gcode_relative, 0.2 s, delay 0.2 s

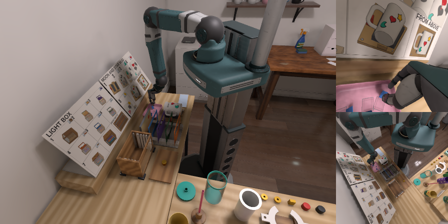R 254 -363 55, 13 16 -98, 17 -98 -14, 7, tips 15 31 124, 16 63 125, 7 43 72. Base. Camera 473 650 849, -24 -72 -65, -93 35 -5

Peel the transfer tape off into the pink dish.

G91 G1 X-5.8 Y10.5 Z41.0 A0.0 B0.0 C0.0 S17.6
M100 (thumb) 0.3 -3.3 0.7
M100 (index) 0.5 3.1 0.3
